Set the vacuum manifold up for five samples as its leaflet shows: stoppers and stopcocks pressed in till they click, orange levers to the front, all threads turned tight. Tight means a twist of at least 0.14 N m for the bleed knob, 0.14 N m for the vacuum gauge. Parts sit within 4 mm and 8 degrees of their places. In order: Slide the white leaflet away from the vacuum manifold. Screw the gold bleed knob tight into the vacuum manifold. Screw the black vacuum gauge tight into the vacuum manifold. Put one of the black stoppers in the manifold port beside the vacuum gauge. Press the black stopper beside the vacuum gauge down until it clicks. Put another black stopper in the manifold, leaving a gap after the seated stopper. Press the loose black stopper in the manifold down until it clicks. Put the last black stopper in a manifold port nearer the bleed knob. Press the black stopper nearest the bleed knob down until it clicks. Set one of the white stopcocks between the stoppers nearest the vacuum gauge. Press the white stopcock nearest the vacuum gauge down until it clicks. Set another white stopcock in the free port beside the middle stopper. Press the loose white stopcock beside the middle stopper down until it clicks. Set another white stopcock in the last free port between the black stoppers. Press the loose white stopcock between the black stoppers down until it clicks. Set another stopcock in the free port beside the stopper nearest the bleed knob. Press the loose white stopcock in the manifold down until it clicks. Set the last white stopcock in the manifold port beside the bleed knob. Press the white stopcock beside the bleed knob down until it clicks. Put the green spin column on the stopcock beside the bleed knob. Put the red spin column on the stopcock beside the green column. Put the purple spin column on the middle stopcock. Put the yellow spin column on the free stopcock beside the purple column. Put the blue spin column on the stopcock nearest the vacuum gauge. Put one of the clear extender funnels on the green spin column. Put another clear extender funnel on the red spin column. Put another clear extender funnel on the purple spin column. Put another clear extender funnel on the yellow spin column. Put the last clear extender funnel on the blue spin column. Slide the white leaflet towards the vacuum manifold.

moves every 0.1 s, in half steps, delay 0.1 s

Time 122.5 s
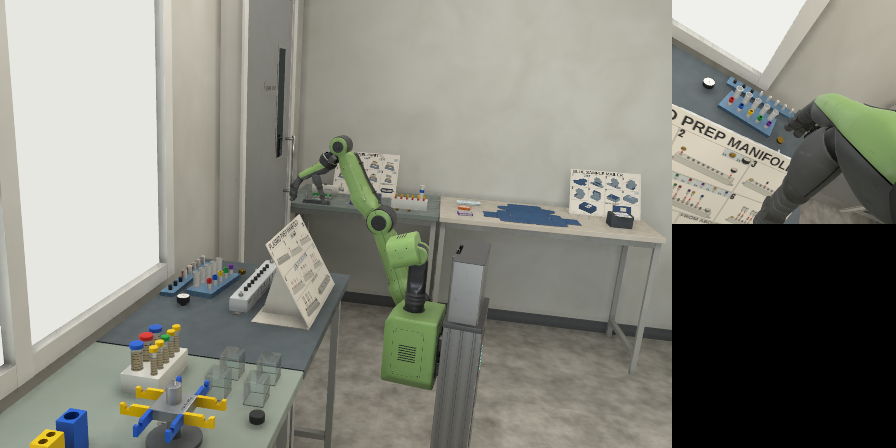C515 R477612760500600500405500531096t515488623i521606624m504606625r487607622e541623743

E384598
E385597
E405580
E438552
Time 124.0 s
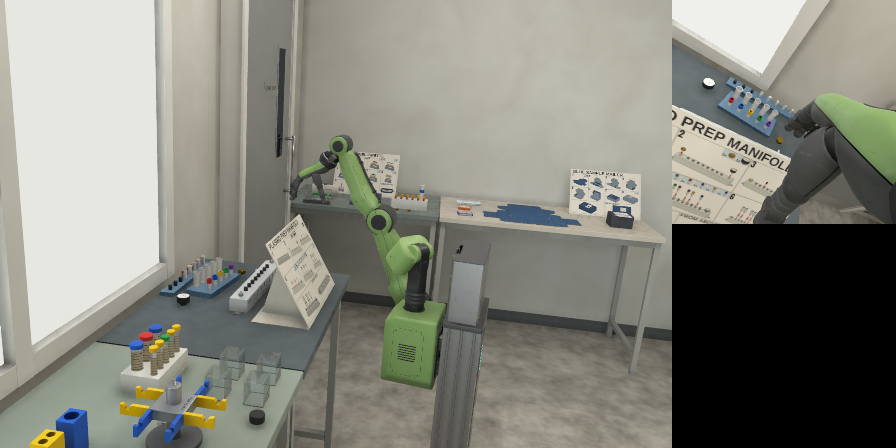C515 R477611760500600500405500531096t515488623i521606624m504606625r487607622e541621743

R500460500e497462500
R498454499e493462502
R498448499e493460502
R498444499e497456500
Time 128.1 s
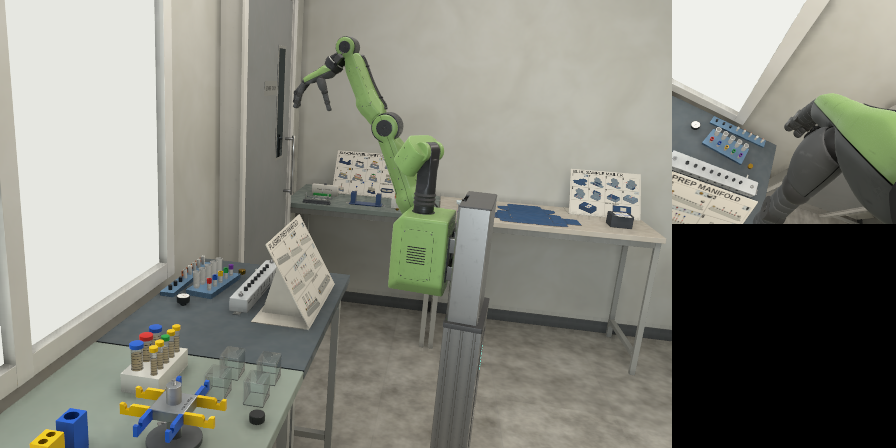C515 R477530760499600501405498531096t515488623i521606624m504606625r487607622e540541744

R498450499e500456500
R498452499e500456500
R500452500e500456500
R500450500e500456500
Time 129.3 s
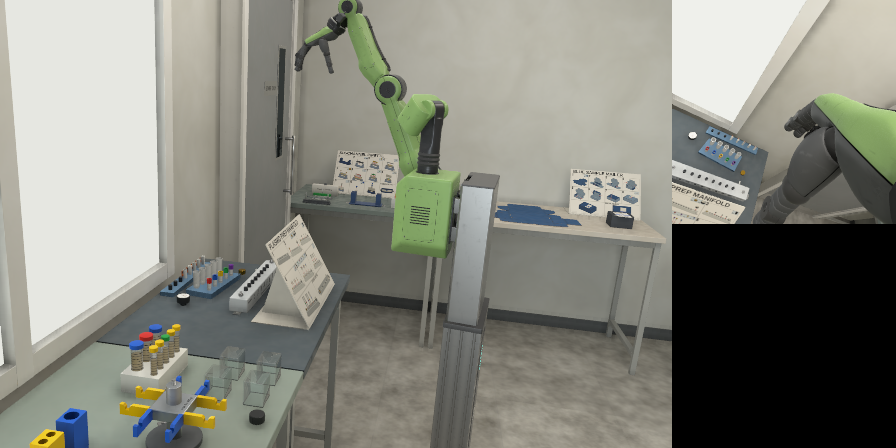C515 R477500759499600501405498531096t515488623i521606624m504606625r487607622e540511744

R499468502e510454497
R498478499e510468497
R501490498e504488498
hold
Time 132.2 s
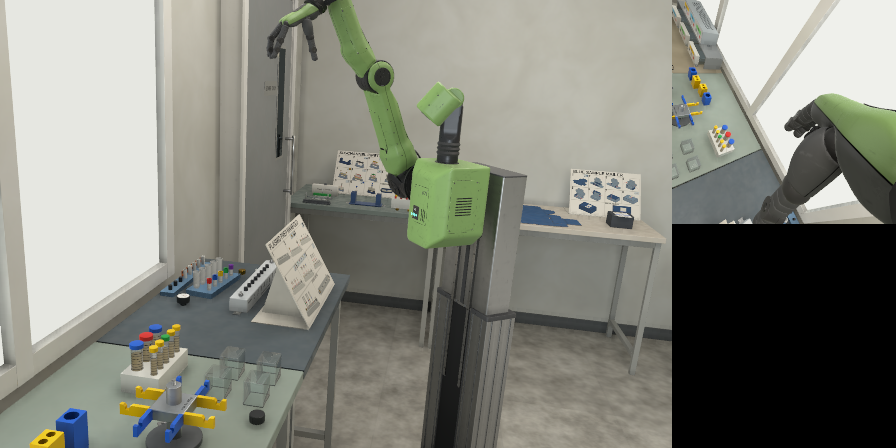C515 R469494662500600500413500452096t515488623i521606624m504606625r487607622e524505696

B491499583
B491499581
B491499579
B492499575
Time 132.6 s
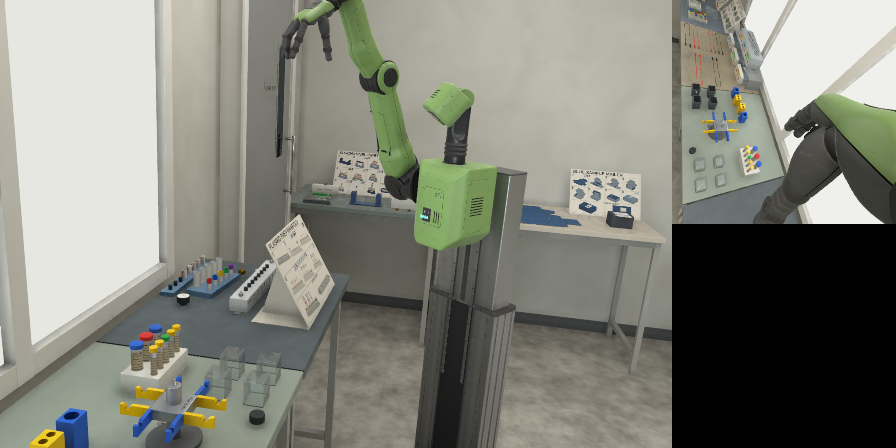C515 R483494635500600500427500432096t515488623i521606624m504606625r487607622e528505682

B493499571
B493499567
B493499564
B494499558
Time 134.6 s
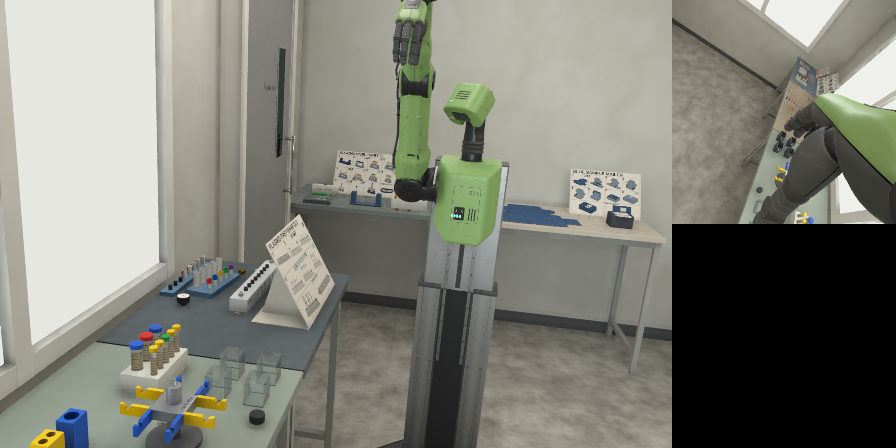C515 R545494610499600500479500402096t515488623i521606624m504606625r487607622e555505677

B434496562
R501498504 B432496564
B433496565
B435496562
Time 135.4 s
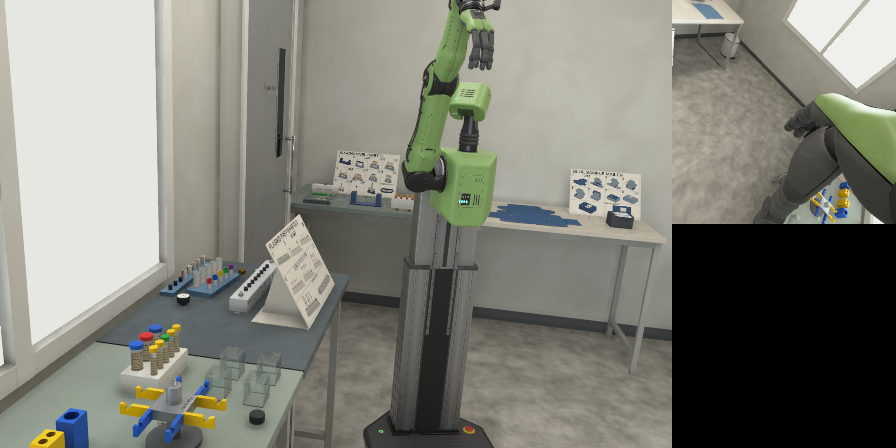C515 R589494650499600499515500401096t515488623i521606624m504606625r487607622e576505715

B469499528
R497502493 B479499518
B490499509
B493499498
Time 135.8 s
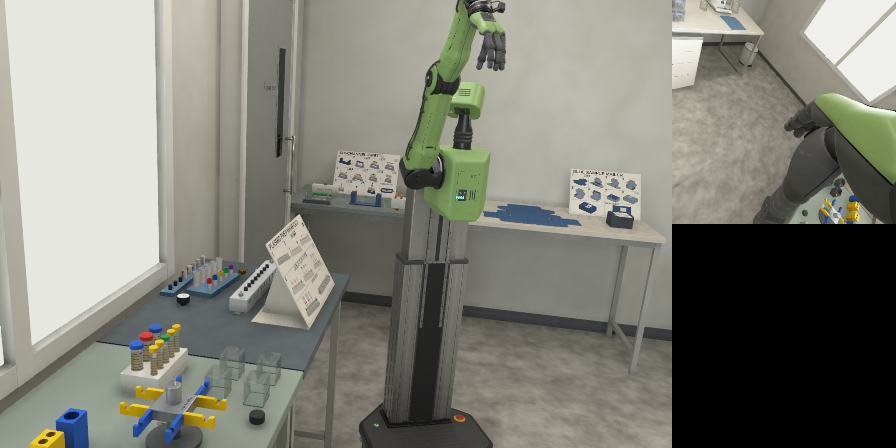C515 R597493662500600499523499403096t515488623i521606624m504606625r487607622e577505723

B488499488
B482500483
R496496512 B486500484
hold
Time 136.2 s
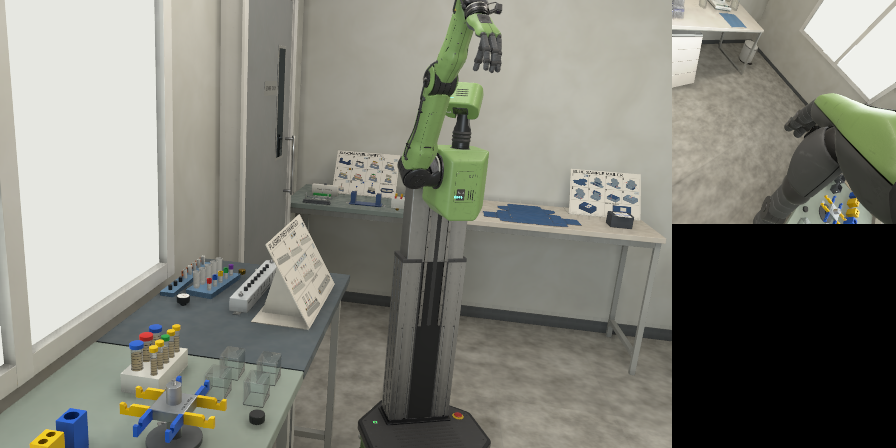C515 R592494665499600500520500402096t515488623i521606624m504606625r487607622e574505729

hold
hold
hold
hold
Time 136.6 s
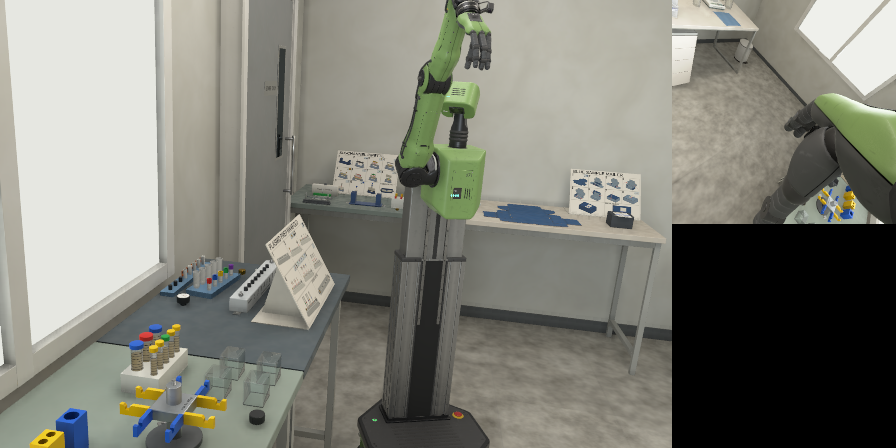C515 R590494665500600500518500402096t515488623i521606624m504606625r487607622e573505730

hold
hold
hold
hold
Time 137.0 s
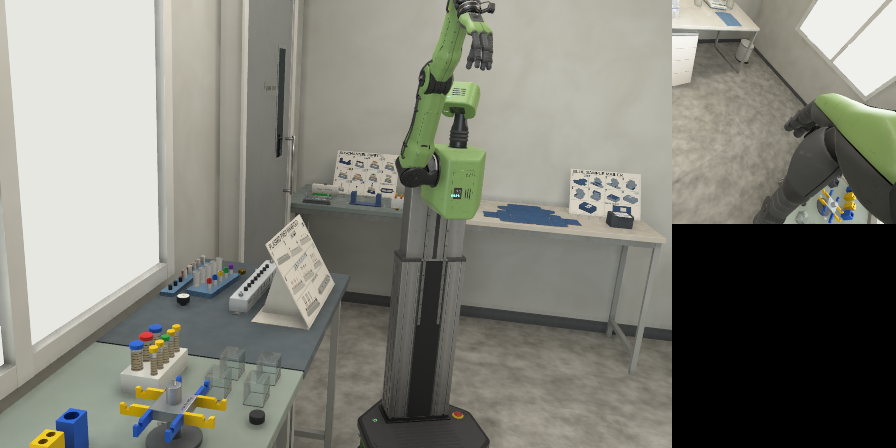C515 R590493667500600499519499402096t515488623i521606624m504606625r487607622e573505730

hold
B496500495
B485500481
B470501461
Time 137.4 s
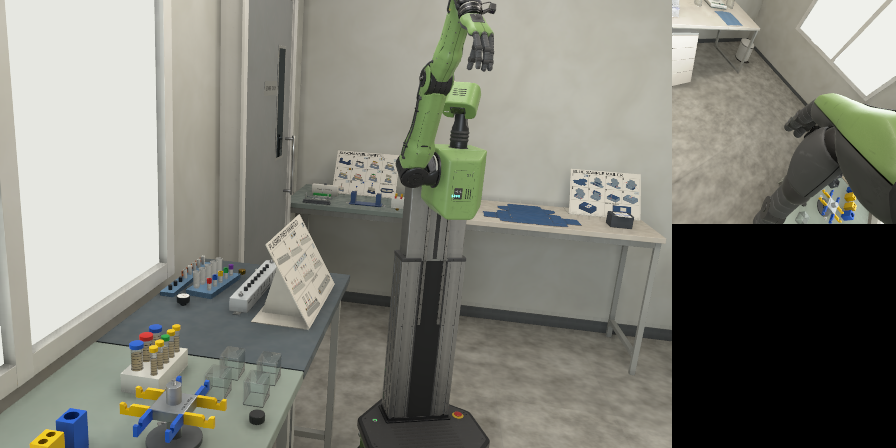C515 R590494667500600500518500402096t515488623i521606624m504606625r487607622e572505732

R493496514 B458502442
R488492521 B451503433
B448504431
B451504436
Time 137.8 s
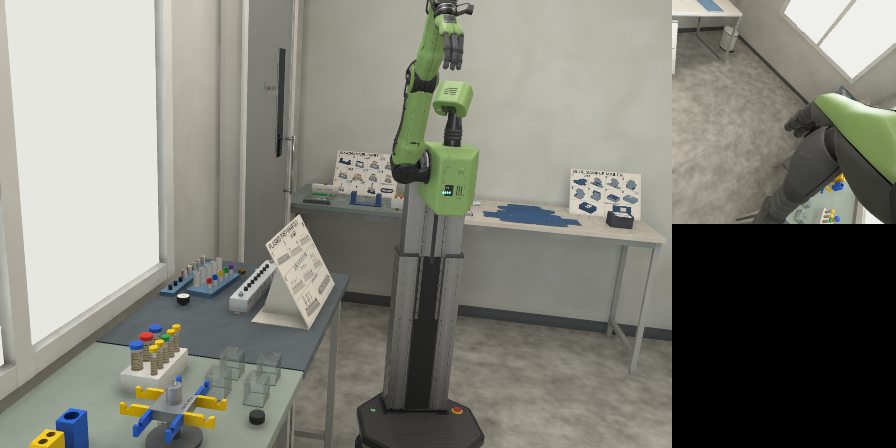C515 R567494690500600500503500400096t515488623i521606624m504606625r487607622e560505759

B459503447
B472502464
B486501481
B491501491
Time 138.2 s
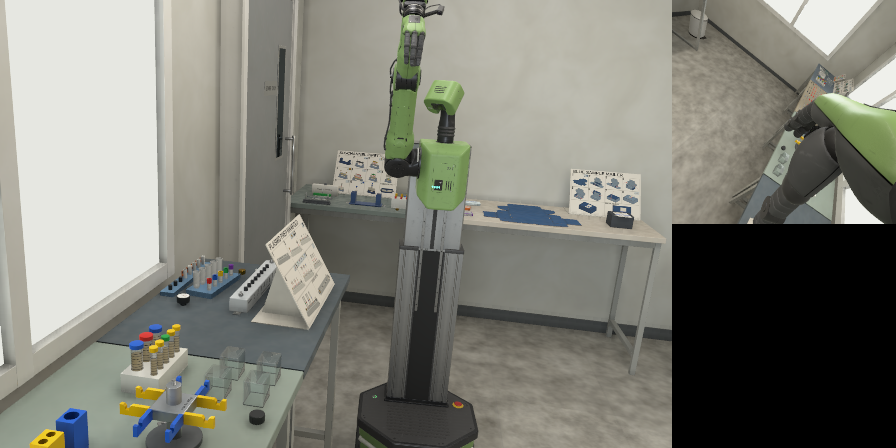C515 R552493713500600499489499401096t515488623i521606624m504606625r487607622e555505777

R503504485 B482501489
B467502478
R503494521 B454502467
B444503461
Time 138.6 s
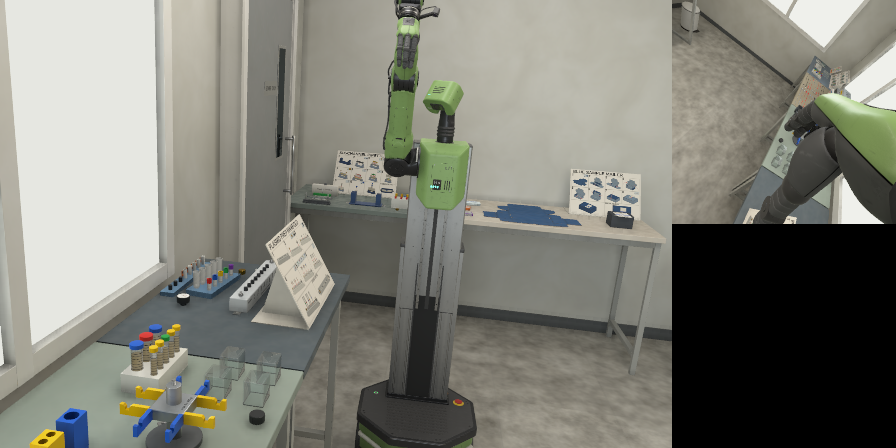C515 R548495720500600501484501401096t515488623i521606624m504606625r487607622e554505792

B440503459
B442503459
R502504486 B448503464
B458502471
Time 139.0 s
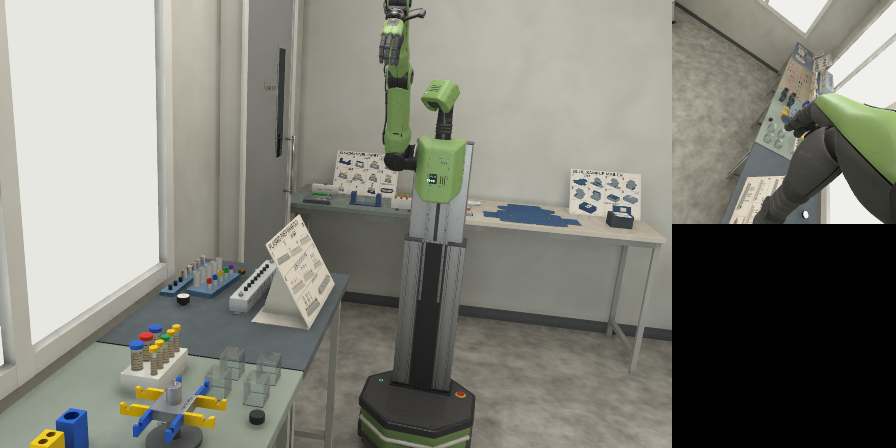C515 R539493757500600499471499404096t515488623i521606624m504606625r487607622e554505823

B471501482
R500502493 B486501493
hold
hold
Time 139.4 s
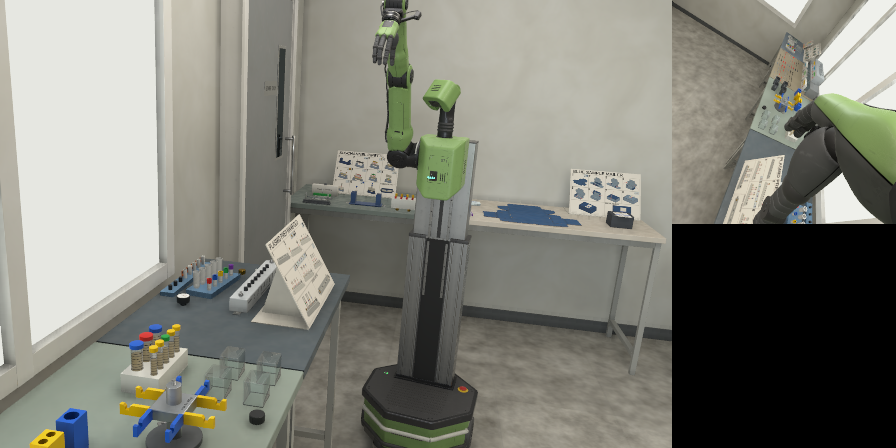C515 R538493771499600499467499406096t515488623i521606624m504606625r487607622e555505832

hold
hold
hold
hold
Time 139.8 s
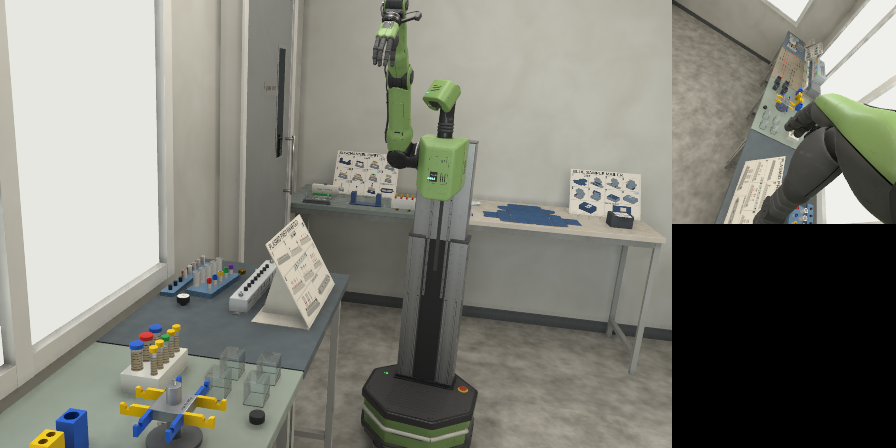C515 R538494768500600500467500406096t515488623i521606624m504606625r487607622e555505832

hold
hold
hold
B500500500
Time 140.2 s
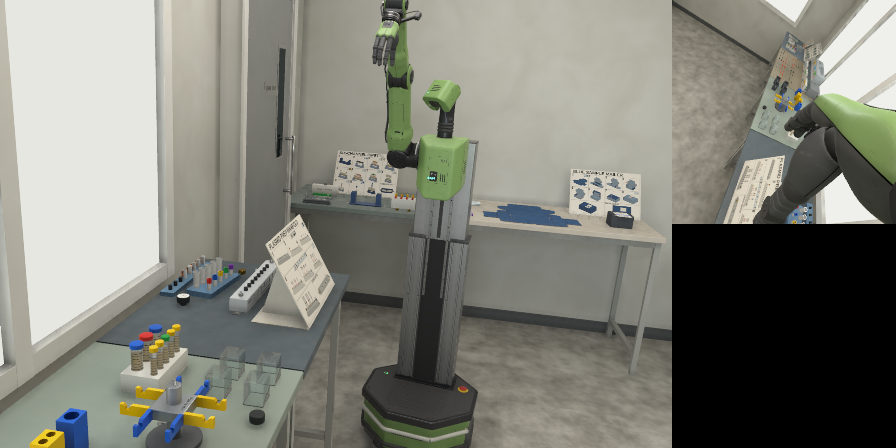C515 R538494768500600500467500406096t515488623i521606624m504606625r487607622e555505832

hold
Ri501500500m501500500r500484501
Ri502500500r500456492
Ri502500500m502500500r502438465
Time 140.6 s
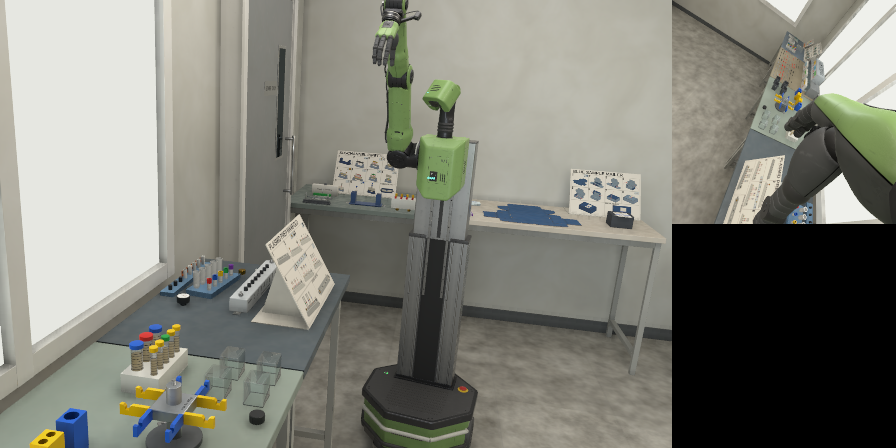C515 R538494769500600500467500406096t515488623i522606624m504606625r487597623e555505832

Rr503453448
Rr502479458
hold
Rr500499493
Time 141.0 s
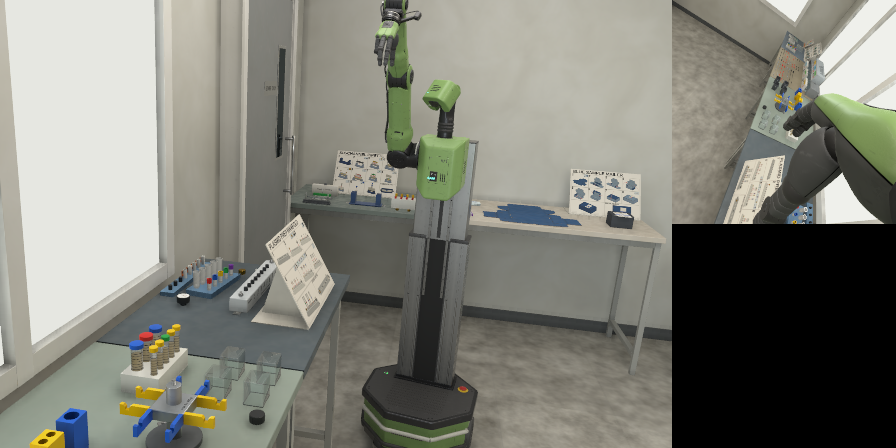C515 R538494769500600500467500406096t515488623i523606624m506606625r490540572e555505832

R500500497t500502501i501496501m500498500r500500496
R474496475487502500500t500511501i501492501m500489500
R443490450474506501500t500511501m500488500
R439492452476506499500t500506500i500495500m500495500e454540441
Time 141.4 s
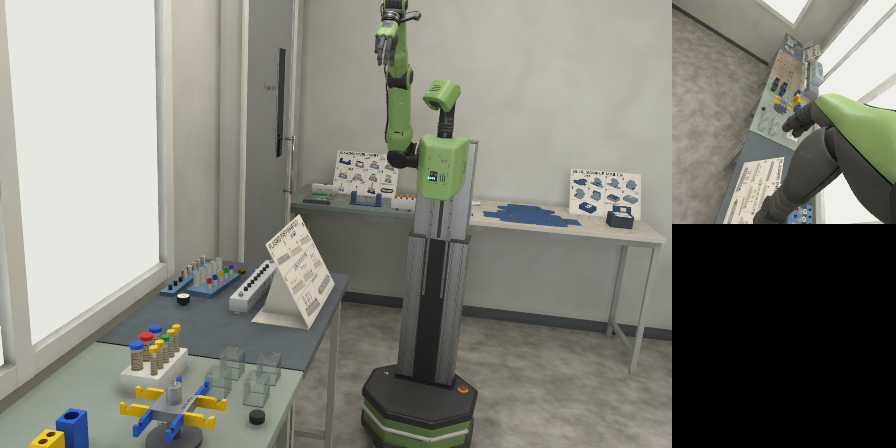C515 R534493765499600494466494406090t515495624i524599625m506600625r490540567e552506831

R456502465486506499500t500502500m500499500r500500499e455560414
R474512471490504500500t500501500i500497500m500499500e467552430
R482512477493504500500e477536458
R485512484493504500500e482528471
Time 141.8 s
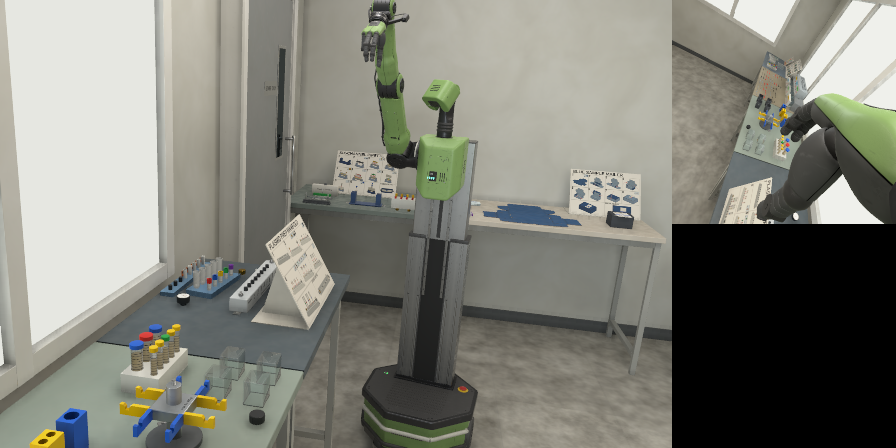C515 R525494757499598482462483409081t515499624i524595625m506596625r490540566e545516817

R482510487493504500500e484526475
R474516481491506498500
R460536460488512496500
R449562445485516494500
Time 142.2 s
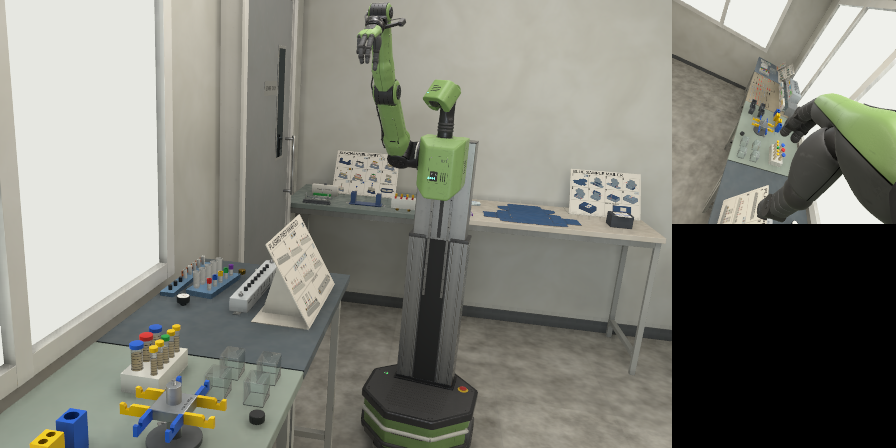C515 R520497753499597476458478412080t515499624i524594625m506595625r490540566e540524810

R449582442486518492500
R455592449487518490500
R467596460490518490500
R473600470493518490500
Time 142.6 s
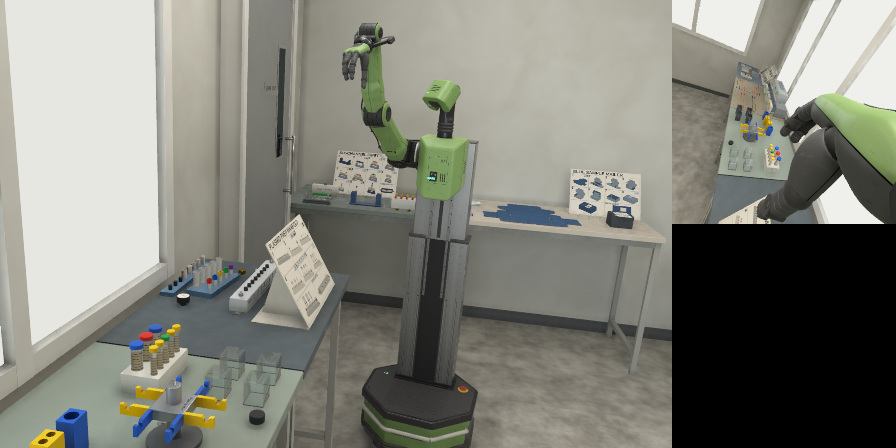C515 R510515741501594466445472421080t515499624i524594625m506595625r490540566e532548797

R476602475493516490500
R480606477494516488500
R484608481494516488500
R488610489495516486500
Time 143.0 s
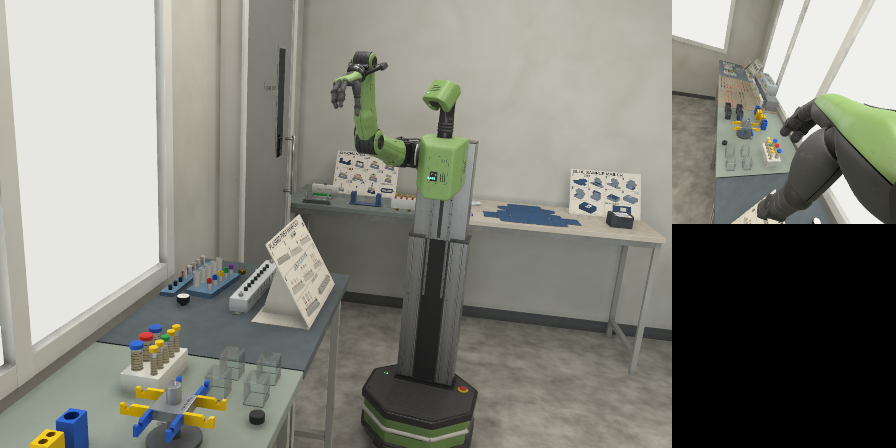C515 R506537735504592461434473430080t515499624i524594625m506595625r490540566e527572791

R491610496497516488500
R494610501497516488500
R498610506497516488500
R500610510498516486500
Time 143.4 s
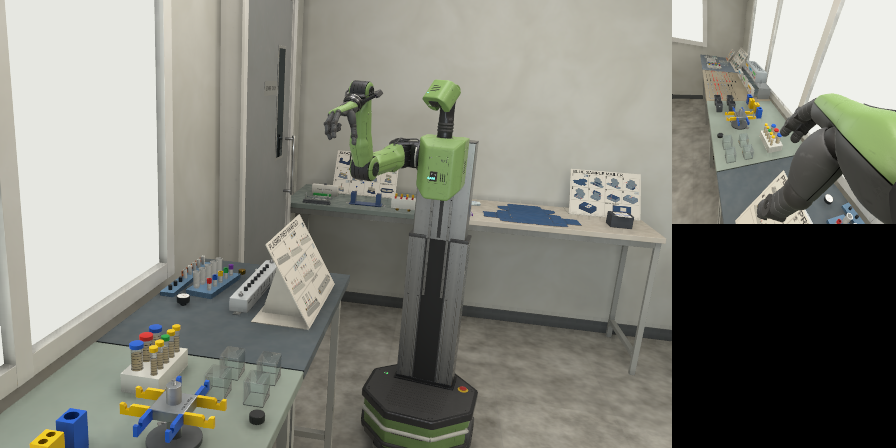C515 R504561734507590457423477440080t515499624i524594625m506595625r490540566e525596793

R504610515498516486500
R506610522498516486500
R507608528498516486500
R509606534499518484500
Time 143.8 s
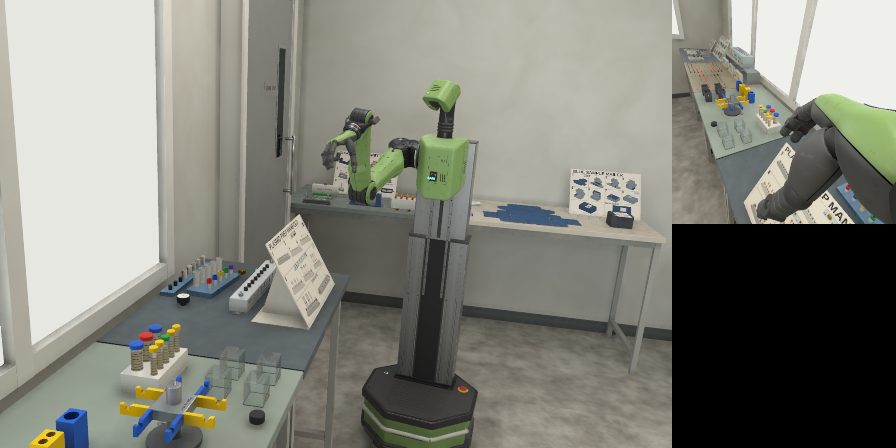C515 R505584738511588453415484451080t515499624i524594625m506595625r490540566e526617801

R511602538499518484500
R512602541499518484500
R512600547499518484500
R513598552499518484500
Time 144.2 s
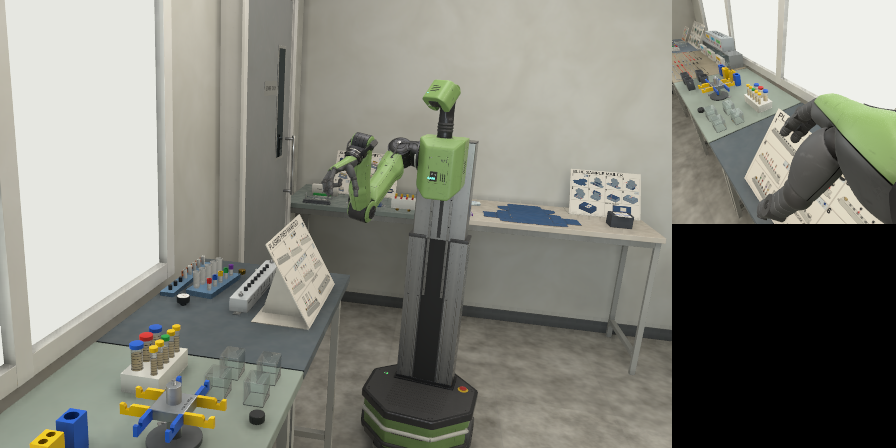C515 R507607746514586450407494463080t515499624i524594625m506595625r490540566e528636813

R515596556499520484500
R516592559499520484500
R517588565499520484500
R517586570499522484500
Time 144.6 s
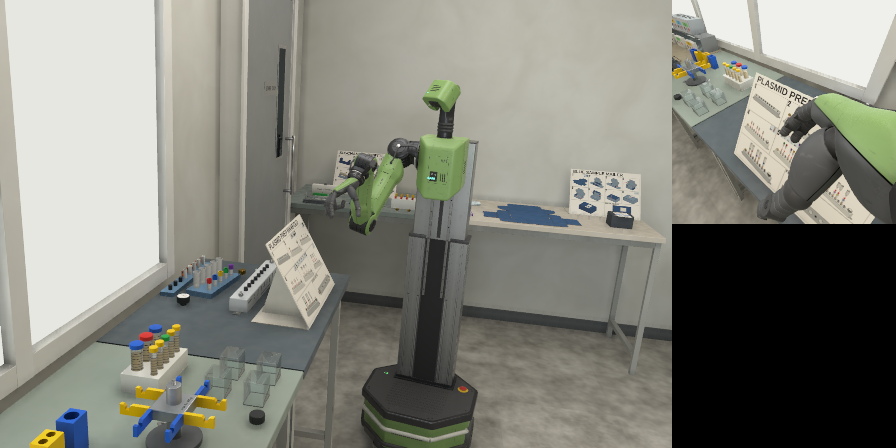C515 R511627758516583447403504477080t515499624i524594625m506595625r490540566e530651832

R517582575499524484500
R514578578498524486500
R513576582496526485500
R511572586496528485500
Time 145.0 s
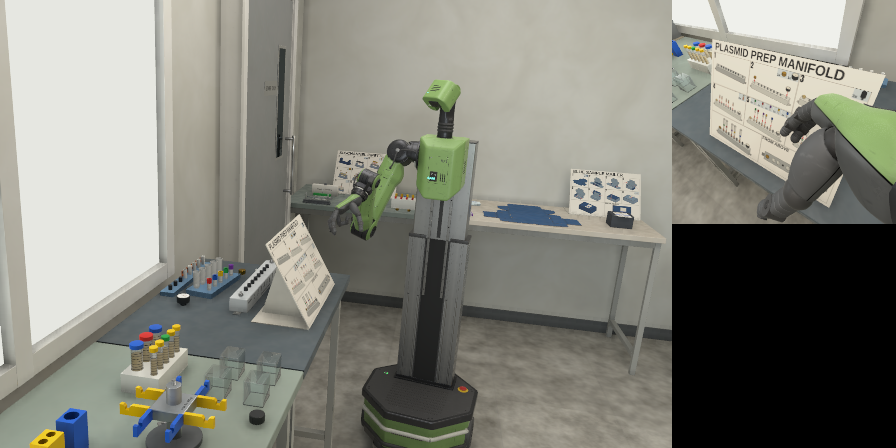C515 R514644775515580442401515495080t515499624i524594625m506595625r490540566e533659856

R504568588495530486500
R497566588492532487500
R483562582491534488500
R468556573487534490500
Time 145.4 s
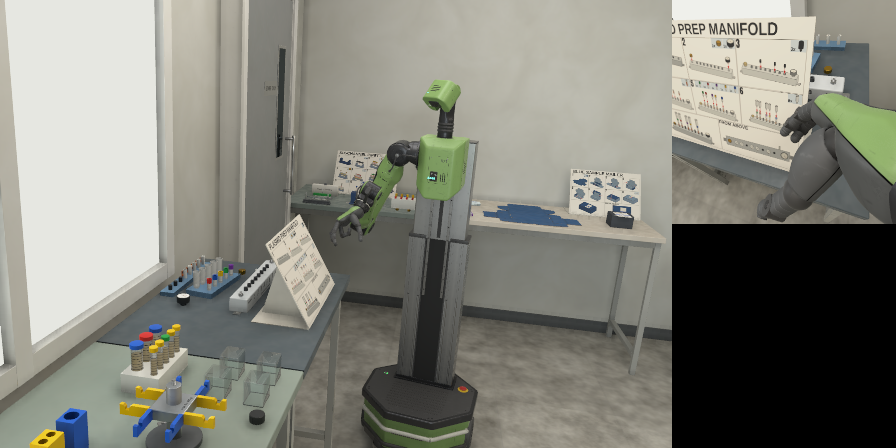C515 R514659793509576435404525516080t515499624i524594625m506595625r490540566e530657885

R438544549482530497500
R421532526480524503500
R442518507488514503500
hold
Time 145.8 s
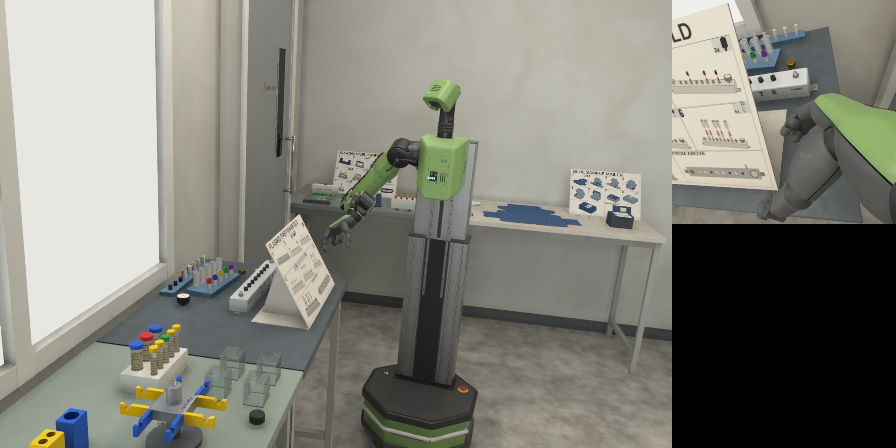C515 R501667802496567426409529531080t515499624i524594625m506595625r490540566e517642902

R498498499500502500500
hold
hold
R497516500500494500500
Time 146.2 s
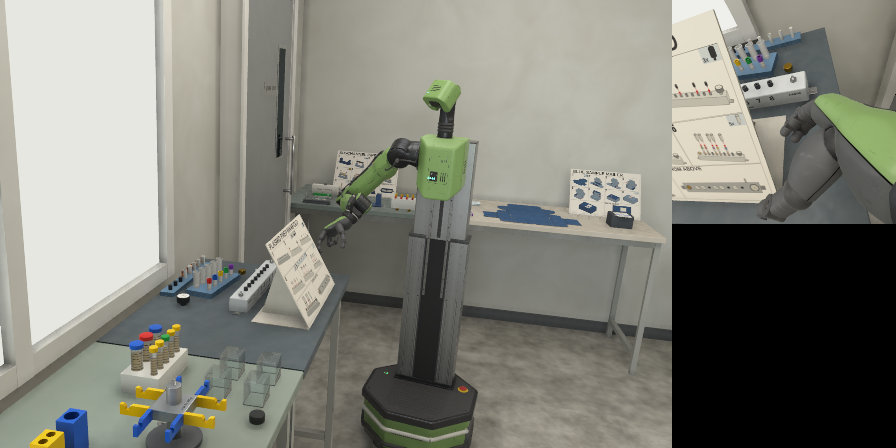C515 R500667802495567426410529532080t515499624i524594625m506595625r490540566e516641902

R497530500500490500500
R499534502500488500500
R500528500500488500500
R500518500
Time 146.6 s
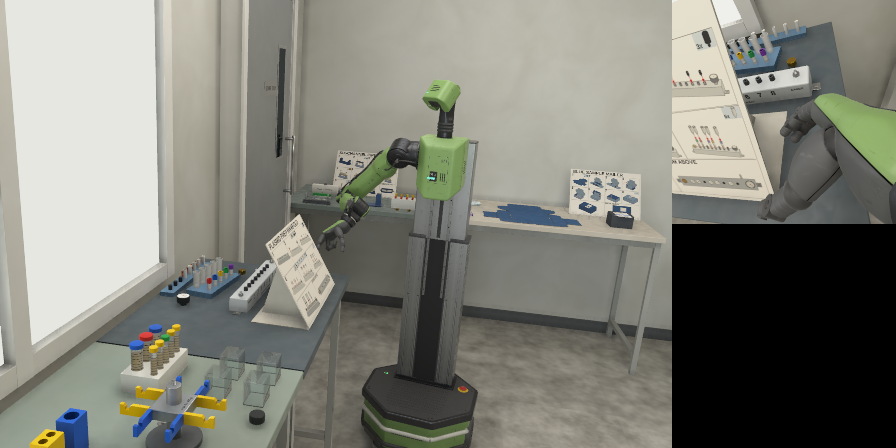C515 R499673802501567425408529525080t515499624i524594625m506595625r490540566e516639905

hold
hold
hold
hold
R503514480500496500500
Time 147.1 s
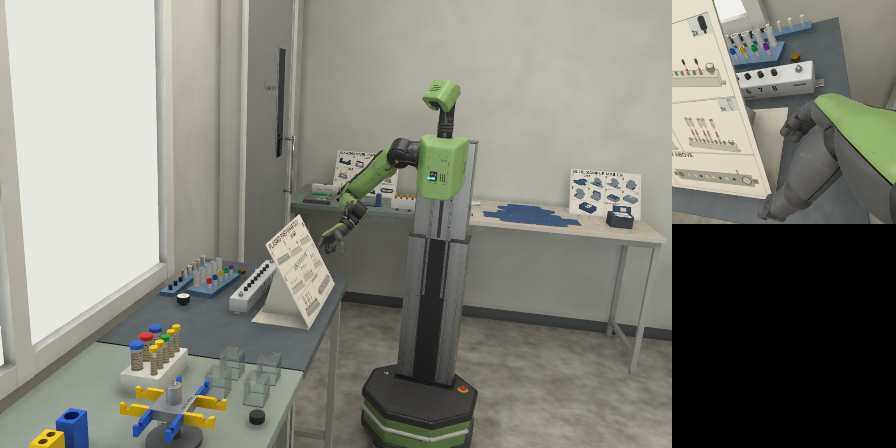C515 R499674802502567426407529524080t515499624i524594625m506595625r490540566e516639905

R504528458500492500500
R504532451500490500500
R504526458500492500500
R510514470500492500500
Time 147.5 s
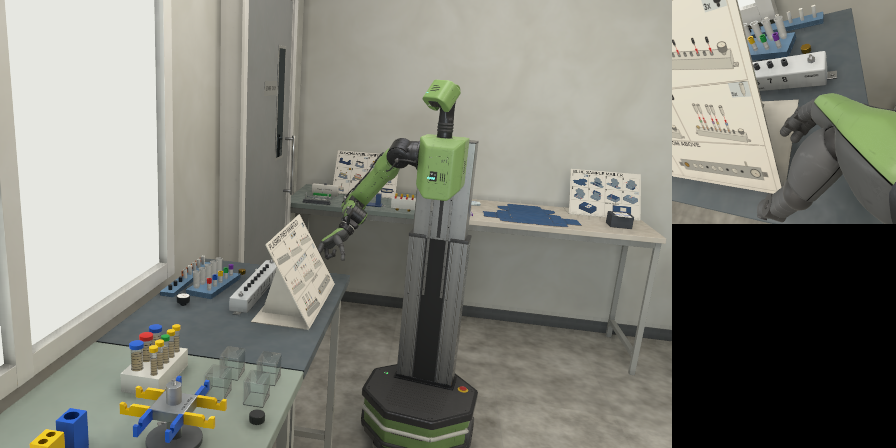C515 R500680794507567426406530518080t515499624i524594625m506595625r490540566e526650898

R522504481500490500500
R531500488500488500500
R537500490500488500500
R539500492500488500500
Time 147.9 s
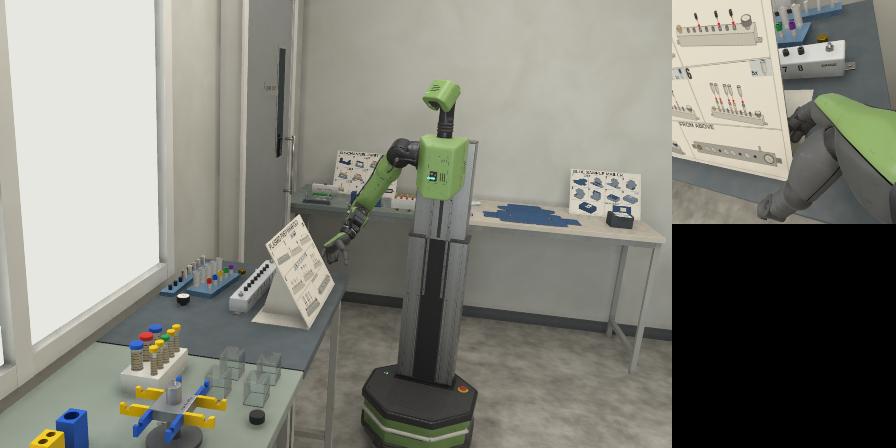C515 R505681790512567427405529511080t515499624i524595625m506595625r490540566e531654896

R542500491500486500500
R541500488500486500500
R540500487500488500500
R539498484498488499500i499499500
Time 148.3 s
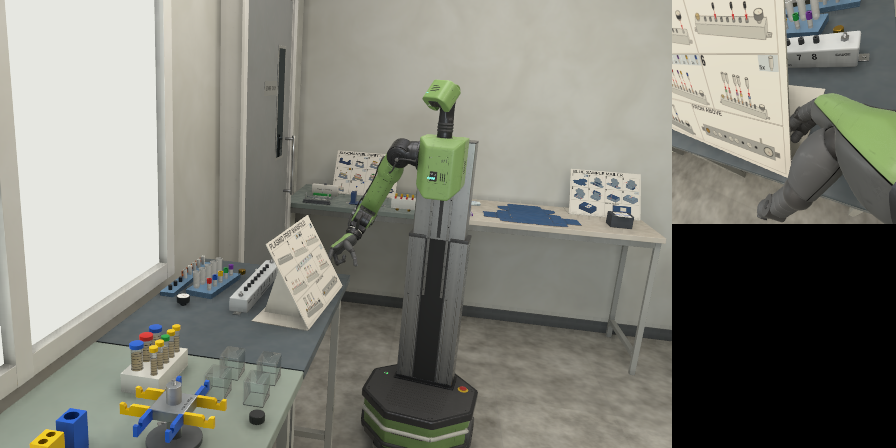C515 R514681788519567428404529502081t515499624i524595625m506595625r490540566e539658894

R539500484500488500500
R539500484500488500500
R538500483500488500500
R538500483500490500500
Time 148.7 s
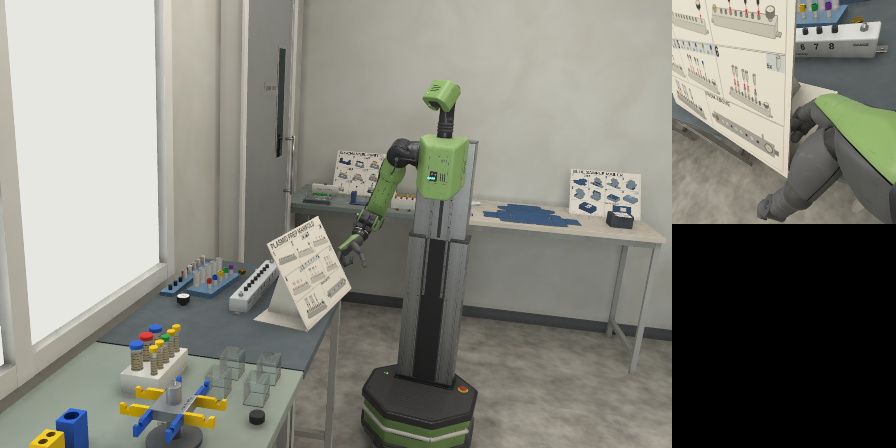C515 R522681785525567430405529494081t515499624i523595625m506595625r490540566e547661891

R537500480500490500500
R536500479500490500500i501499501
R536500479500488500500
R536500479500488500500
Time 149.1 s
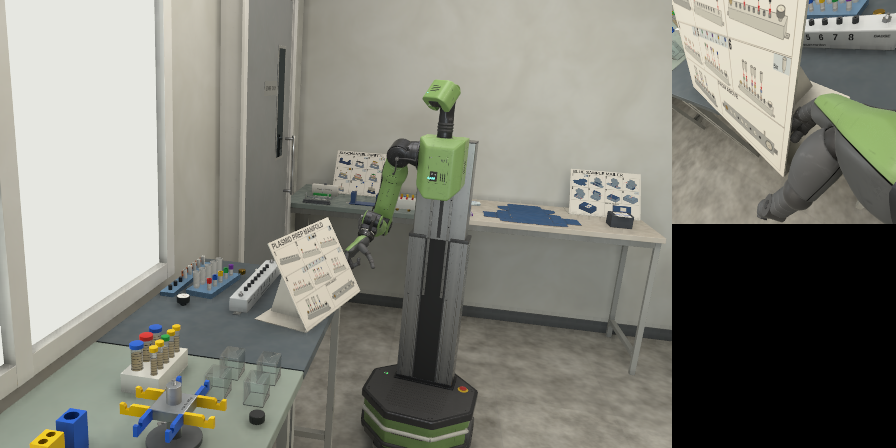C515 R530681781530567432405530487081t515499624i523595626m506595625r490540566e556664886

R533500480500490500500i501498500
R515500496500496500500
R498498516500502500500
R498488536
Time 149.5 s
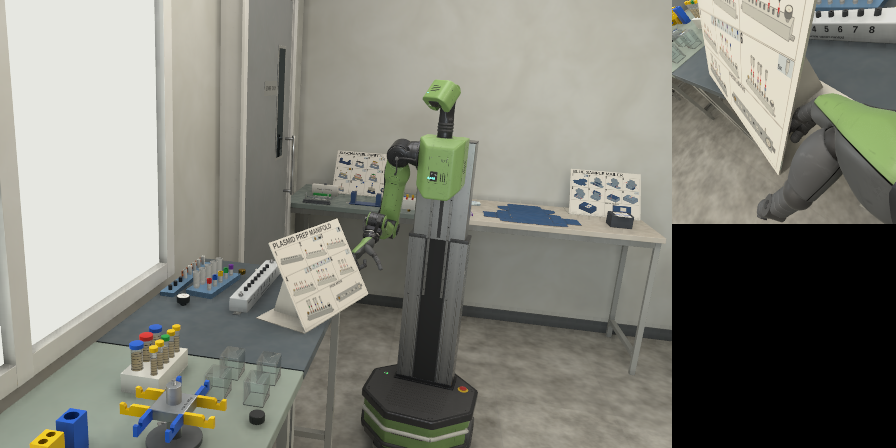C515 R534681778534567434406529482080t515499624i524593626m506595625r490540566e559665885

R509478544498502499500i499501500
R517472548
R518472543500500500500
R511484526
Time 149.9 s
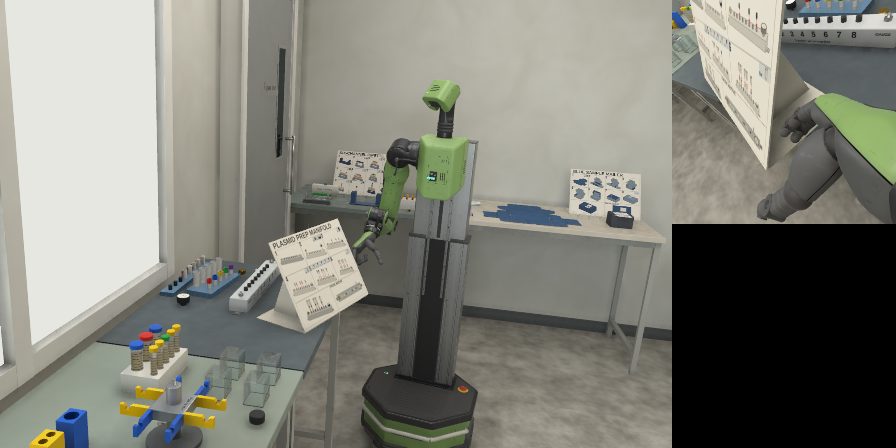C515 R536676788533566433406529483080t515499624i524594626m506595625r490540566e559662894

R504496508
hold
hold
hold
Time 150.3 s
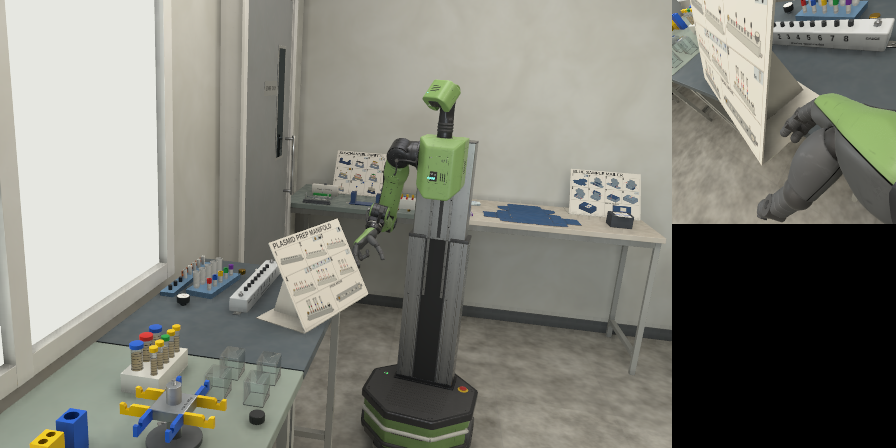C515 R537675790533566433406530483080t515499624i524594626m506595625r490540566e559662895

R479480504502506501500t500505500i500497500m500496500
R454464511502514504500t500513500i500490500m500488500
R428468523504518508500t500513500i500490500m500488500
R411480536508518513500t500511500i500490500m500489500
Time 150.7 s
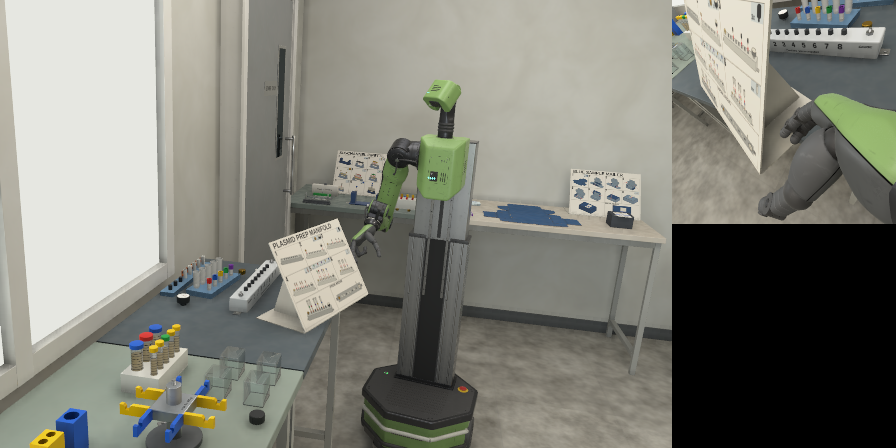C515 R531670792528568432405528489065t515507624i524587626m506587625r490540566e545659897

R405486547514516518500t500504500i500497500m500495500
R406490552516514522500t500503500i500496500m500497500
R407494551521512526500t500509499i500495499m500495499
R410498550524510525500t500501500i500497500m500499500
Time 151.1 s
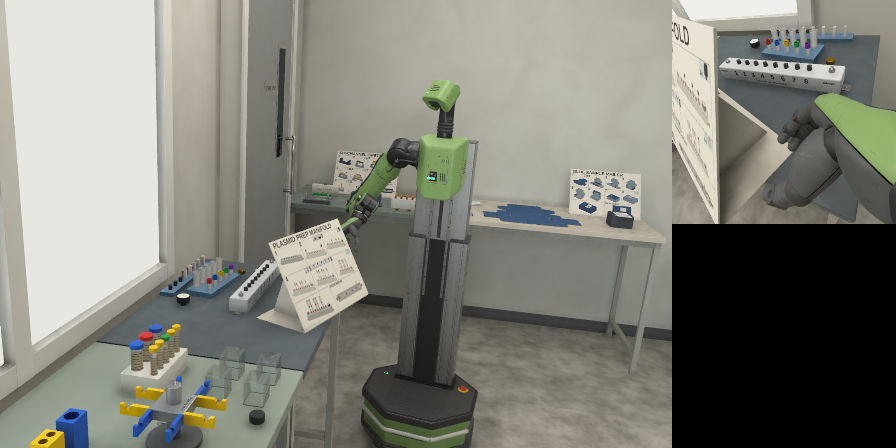C515 R510668802510577437401515502050t515515624i523581626m506580625r490540566e517641904

R416500545525512524500t500509499i500495499m500495499r500501499
R422498537524516521500t500496500i500501500m500502500r500501500
R428500529524522518500r500500501
R433500523523526512500
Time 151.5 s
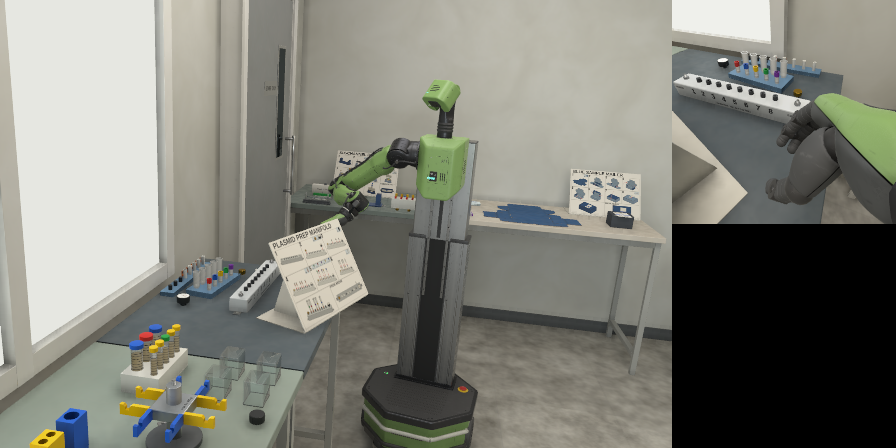C515 R492668812491587452401497514043t515519624i523577625m506577625r490541565e506630903

R432502517523530510500
R429502512522530507500
R422504504525528504500
R417506498524528501500
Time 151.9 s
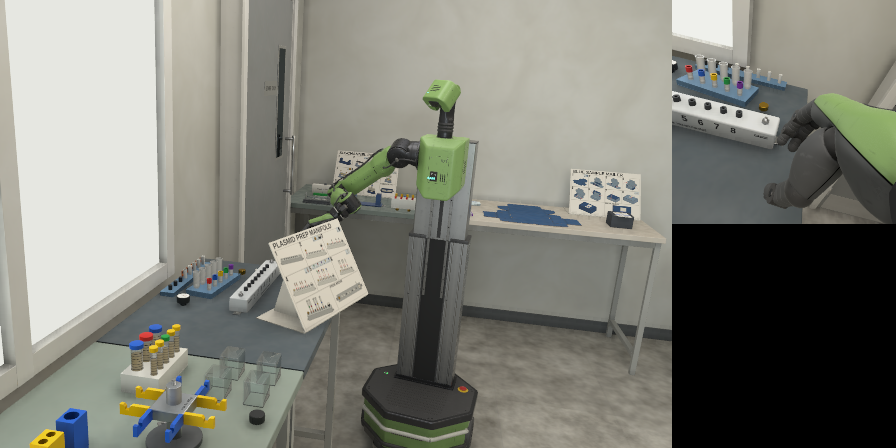C515 R477670816478593471406488533049t515515624i523579625m506579625r490540566e507637894

R408508489524524495500
R397508481524520491500
R391510476524510488500
R390512473521498486500
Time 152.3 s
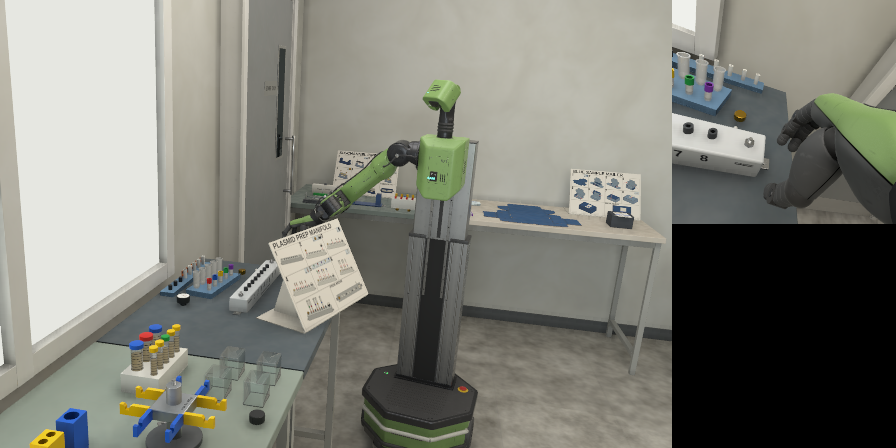C515 R456672813480598492412486545049t515515624i523579625m506579625r490540566e505640875

R390516473519488484500
R392520474516478485500
R394526478514470488500
R402532484510468493500
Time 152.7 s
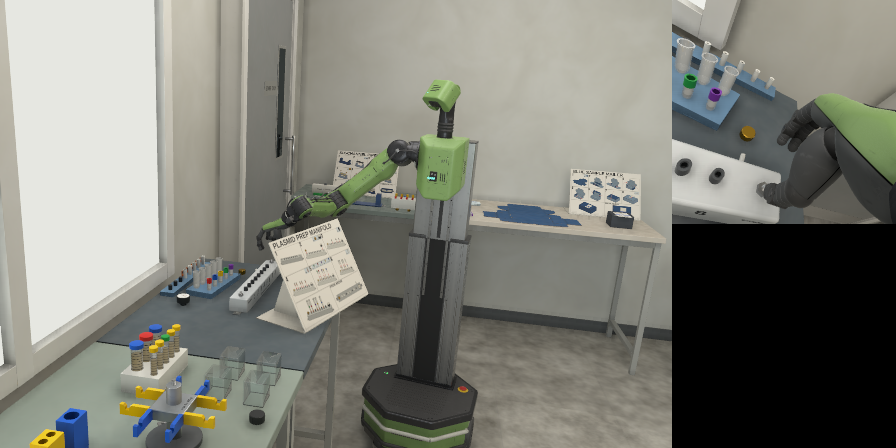C515 R434676808492600505406491534049t515515624i523579625m506579625r490540566e501636859

R413540493508466496500
R424546498507468498500
R449548502503474500500
R472546501500480503500
